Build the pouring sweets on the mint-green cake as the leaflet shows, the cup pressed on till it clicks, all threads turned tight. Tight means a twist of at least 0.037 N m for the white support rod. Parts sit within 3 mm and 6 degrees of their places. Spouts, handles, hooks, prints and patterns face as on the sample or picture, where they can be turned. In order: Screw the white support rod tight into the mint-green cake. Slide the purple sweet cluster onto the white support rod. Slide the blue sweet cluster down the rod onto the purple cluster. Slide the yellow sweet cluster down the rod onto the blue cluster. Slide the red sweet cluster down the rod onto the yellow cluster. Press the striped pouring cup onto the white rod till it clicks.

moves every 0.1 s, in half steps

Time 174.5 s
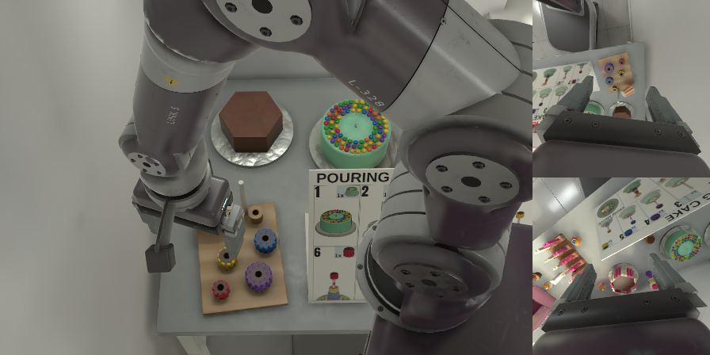C561 R590674366500600499405501532094e606561328 L477673331500600500405500532094e506552320

R502498499 L502498499
hold
R504500499 L502498503 B500500502
R506500498500502500500 L504498505500502500500 B500500503
R506498498 L505498506 B500499505
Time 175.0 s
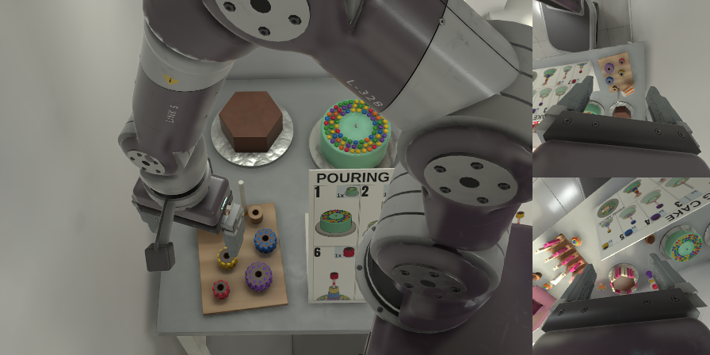C561 R590674366501600499405501532094e606561328 L477673331500600500405500532094e506552320

R507498499500502500500 L503498508500502500500 B500499506
R509498498500504500500 L505498509500504500500 B500499508
R510500497500504500500 L507498512 B500498509
R510500497500504500500 L507500515501504502500 B500498511
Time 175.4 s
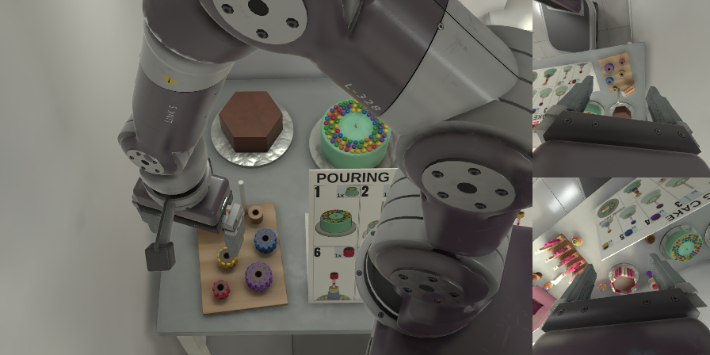C561 R590674366501600499405501532094e607561329 L477673331500600500405500532094e506552320

R513498497501504502500 L508498517501506502500 B500498512
R514498499501506502500 L508498519500506500500 B500498514
R516500498500506500500 L507498522500506500500 B500498515
R516500498500506500500 L508498524502506499500 B500498516
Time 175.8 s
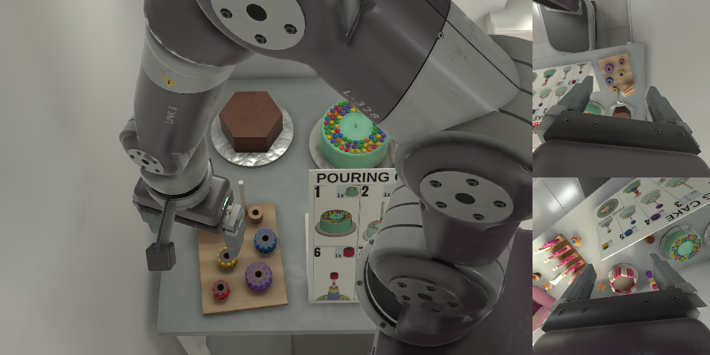C561 R590674366500600499405500532094e607560329 L477673331500600500405500532094e506552319

R516498498500508500500 L510498525502506499500 B500497517
R519498498500508500500 L511498527500508500500 B500497518
R522498498500508500500 L512498529501508502500 B500497519
R522500496500508500500 L511498530501508502500 B500497521
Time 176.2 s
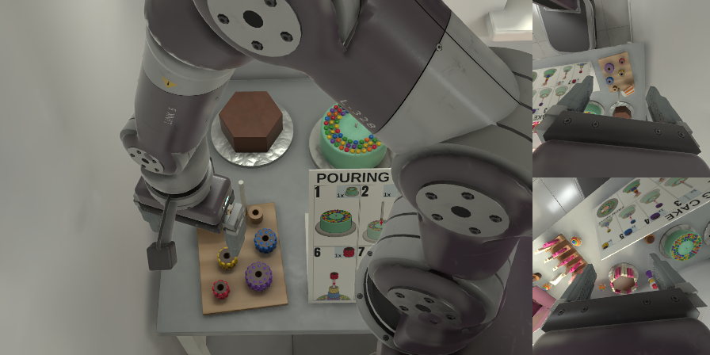C561 R590674366500600499405500533094e608559331 L477673331500600500405500532094e506553318

R522500496500508500500 L509498531500508500500 B499497522
R520498497500508500500 L510498533502510499500 B499497522
R520498497500508500500 L512498531502510499500 B500497522
R523498497500510500500 L513498533500508500500 B500496523
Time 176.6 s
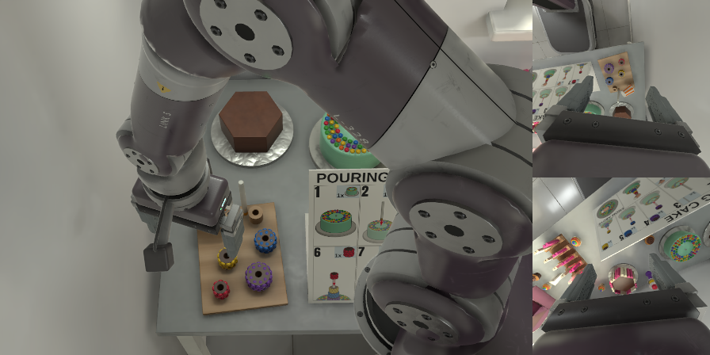C561 R590674366500600499405500532094e608559332 L476673331500600500405500532094e505553316

R524500499500510500500 L516498536500508500500 B500496524
R526500497500510500500 L516498536502510499500 B500496524
R525498496502510499500 L513498536503510500500 B500496525
R523498497502510499500 L511498537501510502500 B500496525
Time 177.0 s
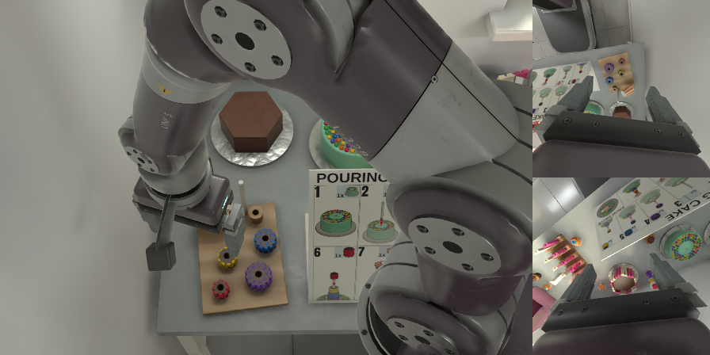C561 R590674366500600500405500532094e608558333 L477673331500600500405500532094e506553314

R525498496500510500500 L513498536500510500500 B500497525
R525498496499510498500 L514498535502510499500 B500497525
R523500497499510498500 L513498536502510499500 B500496525
R525500496500510500500 L513498536500510500500 B500496524
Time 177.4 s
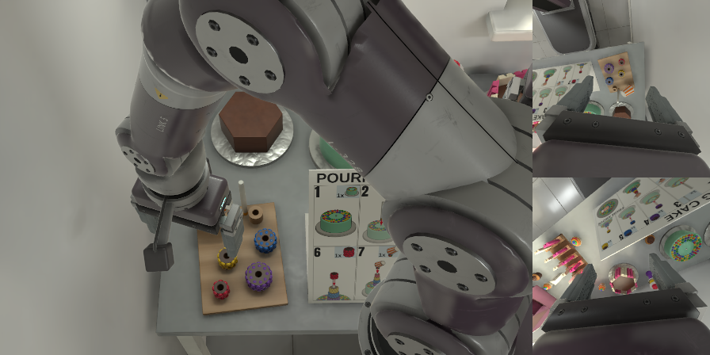C561 R589674366501600499405501532094e608557335 L476673331500600500405500532094e505554313

R526500497500510500500 L516498536501510502500 B500496524
R524498499500508500500 L514498535501510502500 B500496524
R523498497500508500500 L511498534502510499500 B500496524
R522498496500510500500 L510498533502508499500 B500497523
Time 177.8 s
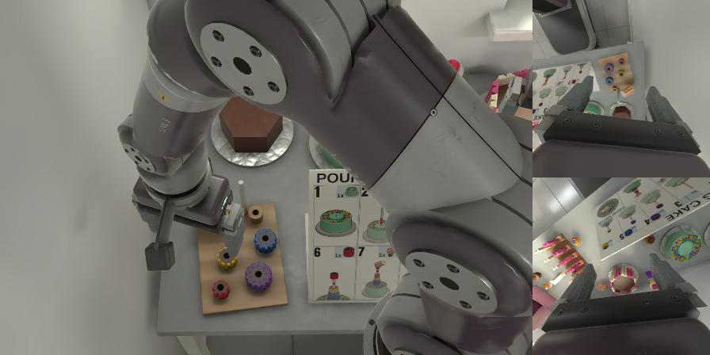C561 R590674366500600499405501532094e608556337 L477673331500600500405500532094e506555311

R522498496500510500500 L512498531500508500500 B500497522
R520498497500508500500 L512498531500508500500 B500497521
R522500498500508500500 L512498529502508499500 B500497521
R522500498500508500500 L512498529503508500500 B499497520
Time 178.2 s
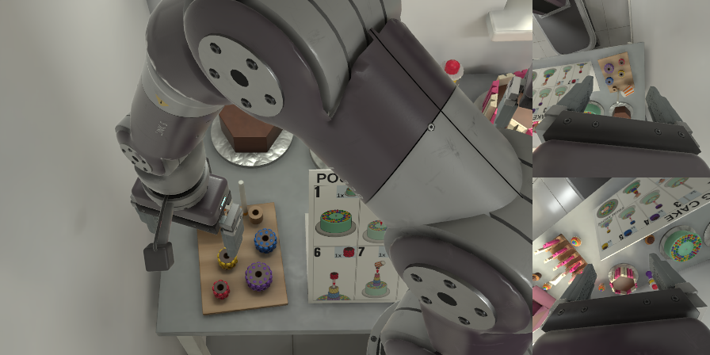C561 R589674366500600499405501532094e608556338 L476673331500600500405500531094e506555310

R520498497500506500500 L511498527501508502500 B499497518
R518498496500506500500 L511496524500508500500 B500497517
R518500496500506500500 L510496523500506500500 B500498517
R516500498500506500500 L507498522500506500500 B500498515
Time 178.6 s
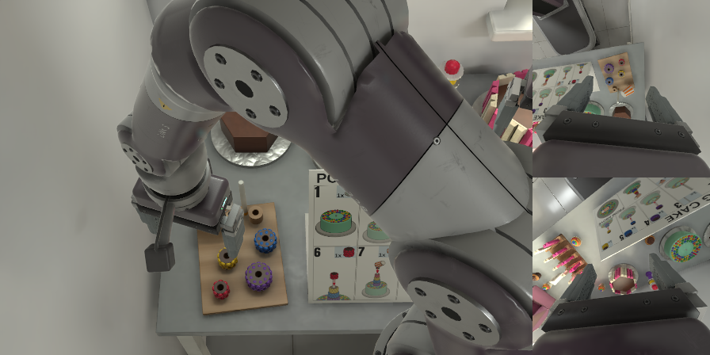C561 R590674366500600499405500532094e608555340 L477673331500600499405500532094e506556308

R513498497500506500500 L508500519500506500500 B500498514
R512498499502506499500 L508498517502504499500 B500498513
R513498497 L507498515503504500500 B500498511
R512498499500504500500 L506498511501504502500 B500498509
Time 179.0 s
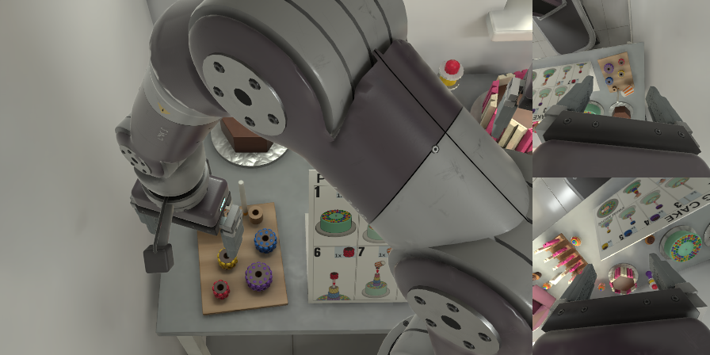C561 R589674366501600499405501532094e607555340 L476673331500600500405500532094e507556308

R509498498 L506498511 B500499508
R509500498500502500500 L505496509500502500500 B500499507
R506500498500502500500 L505498506 B500499505
R506498498 L504498502500502500500 B500499503
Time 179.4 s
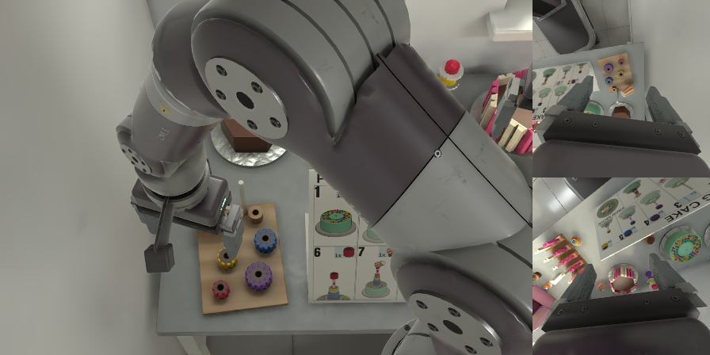C561 R589674366501600499405501532094e607554341 L476673331500600500405500531094e507556307

L503498500 B500500502
hold
hold
L503500500500496500460
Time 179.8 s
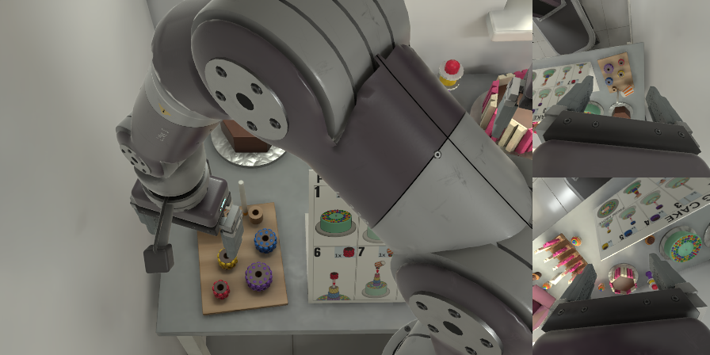C561 R589674366501600499405501531094e607554341 L476673331500600500405500531088e507557307

L504504505500490500460
L507512515500474500460
L508522527500456500500
L511530540500440500500
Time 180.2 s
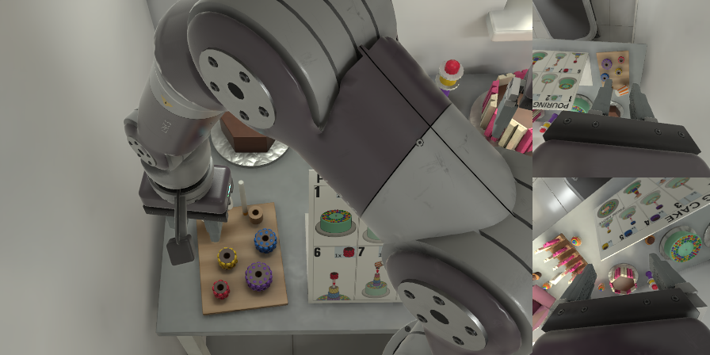C561 R589674366501600499405501531094e607554341 L477677335500600499400500507033e506559310

L513538546500428500500
L513540549501422502500
L513540549501420502500
L514540550503420500500
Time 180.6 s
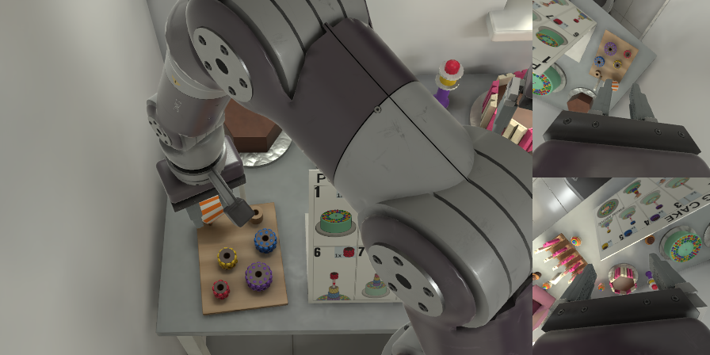C561 R589674366501600499405501531094e607554341 L479685344500600499409500458033e504566319

L514540550503422500500
L514540550501422502500
L514540550501420502500
L514540550503420500500
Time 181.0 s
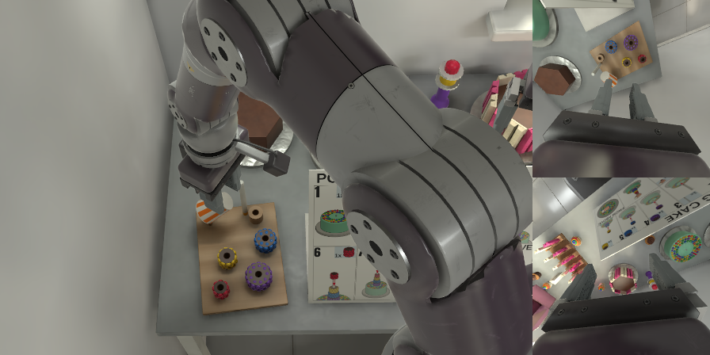C561 R589674366501600499405501531094e607554341 L482695357500600499454499411033e503575329

L513540549503420500500
L513540549501422502500
L513540549501422502500
L513538549503426500500
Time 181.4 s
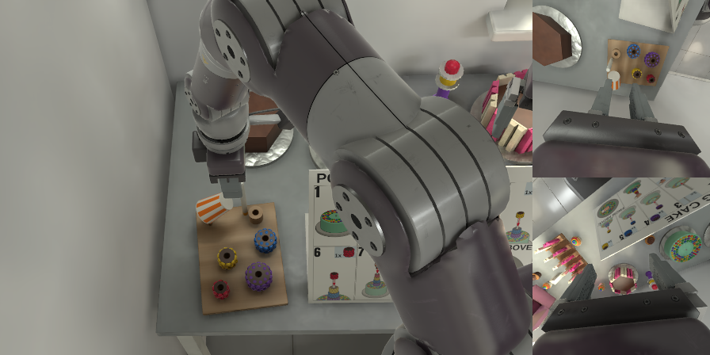C561 R589674366501600499405501531094e607554341 L485703366500600499504499400033e504585337

L512536544503432500500
L509530531503450500500
L505524519501468502500
L502516509501484502500
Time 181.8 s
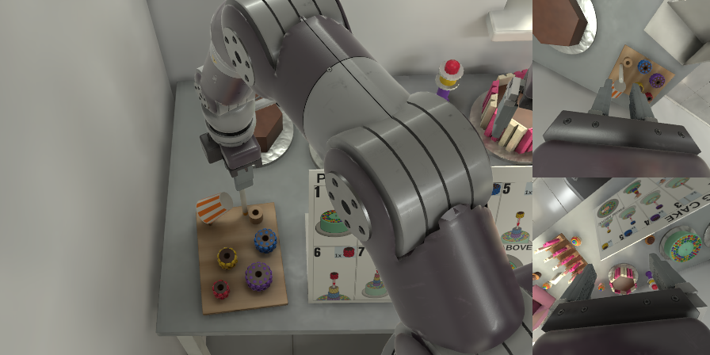C561 R589674366501600499405501531094e607554341 L486711373500600499543499410033e505593341

L501512502
hold
L502502499
hold
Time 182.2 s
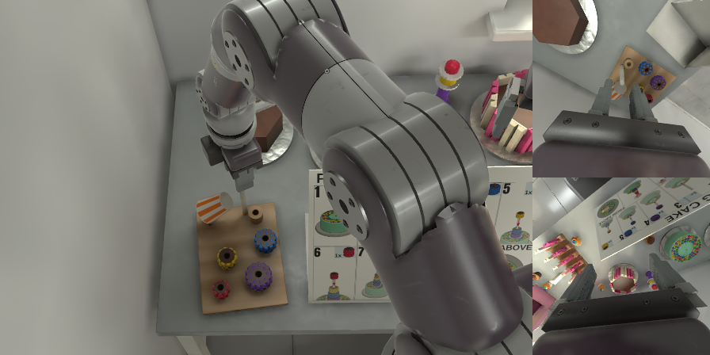C561 R589674366501600499405501531094e607554341 L486713374500600500543500410033e505595342

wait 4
L503496498
L503494498
hold
hold
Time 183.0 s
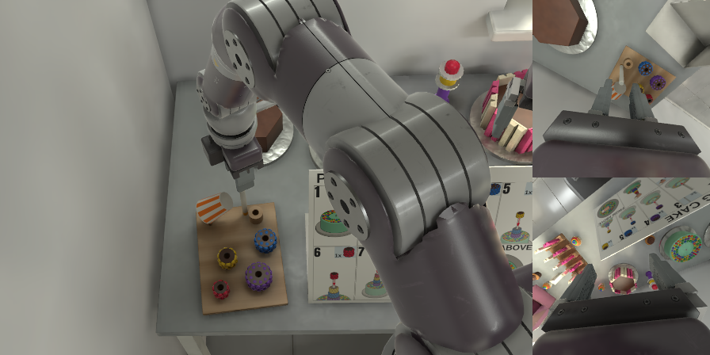C561 R589674366501600499405501531094e607554341 L486712373500600500543500410033e505594342

hold
L502500499
L500504497
L502514496
L503524498
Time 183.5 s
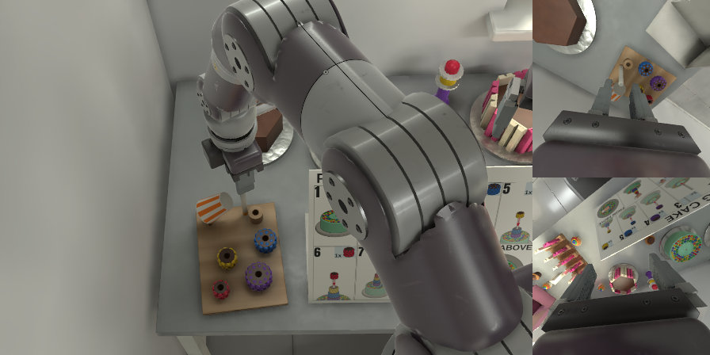C561 R590674366501600499405501531094e607554341 L487715373500600500543500410033e504596342

L502536499
L500544500
L502546499
L502542499
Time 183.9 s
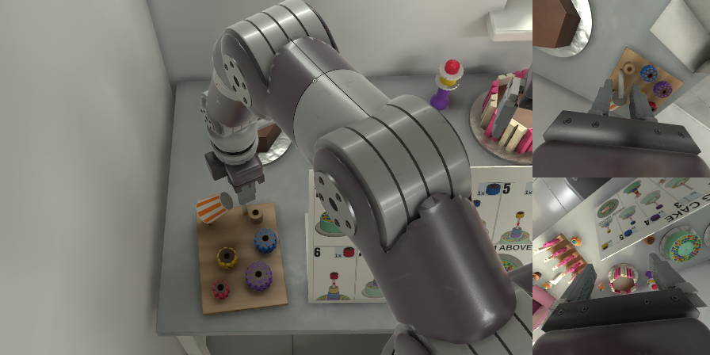C561 R589674366501600499405501531094e607554341 L487724373500600499543500410033e504604344

L502528499
L502514499
hold
hold
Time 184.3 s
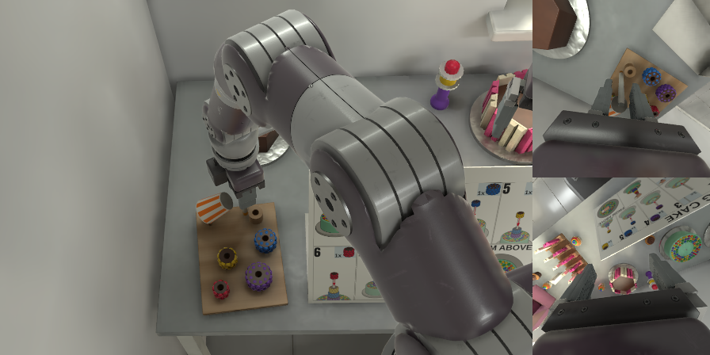C561 R589674366501600499405501531094e607554341 L487728373500600500543500410033e503608344

L502498499500500500497
L502498499
L502498499500500500497
hold
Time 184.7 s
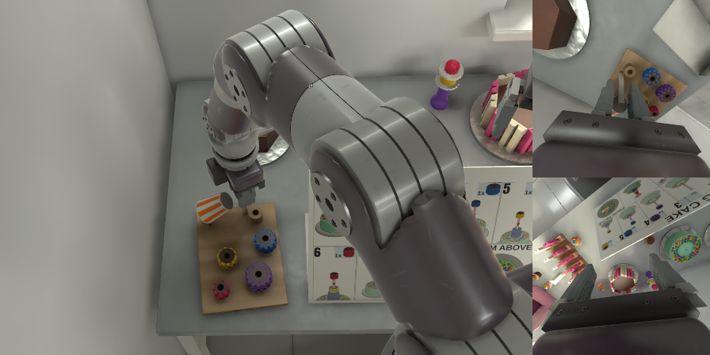C561 R589674366501600499405501531094e607554341 L487728373500600500543500410027e503608344

L502498499500500500497
hold
L502498499500500500497
hold
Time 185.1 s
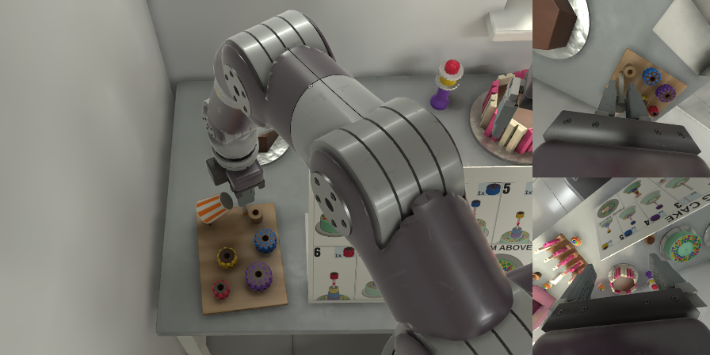C561 R589674366501600499405501531094e607554341 L487728373500600500543500410021e503608344

L502498499500500500497
hold
L502496499500500500497
hold
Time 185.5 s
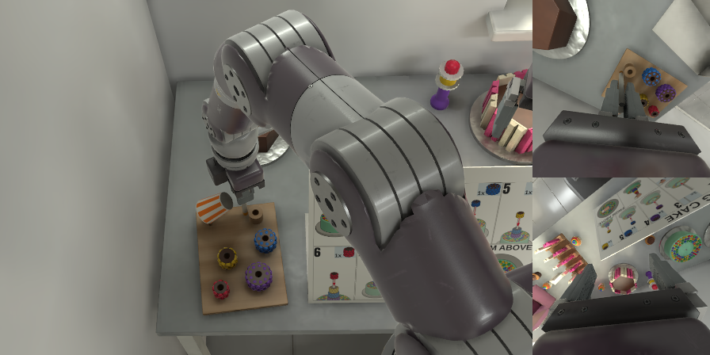C561 R589674366501600499405501531094e607554341 L487728373500600499543499410015e503608344

L502498499500500500497
hold
L502498499500500500497
hold
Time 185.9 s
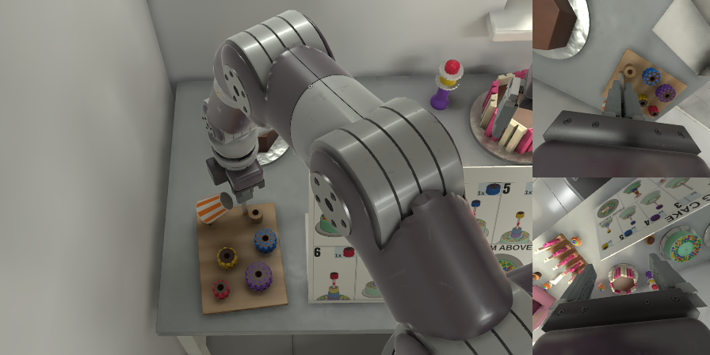C561 R589674366501600499405501531094e607554341 L487728373500600499543499410009e503608344

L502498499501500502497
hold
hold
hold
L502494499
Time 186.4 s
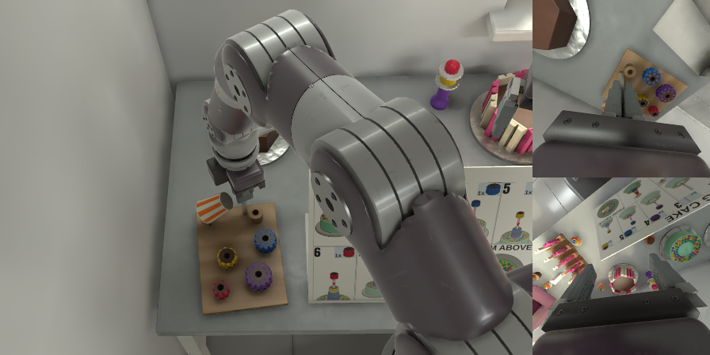C561 R589674366501600499405501531094e607554341 L487728373500600500543500410008e503608344

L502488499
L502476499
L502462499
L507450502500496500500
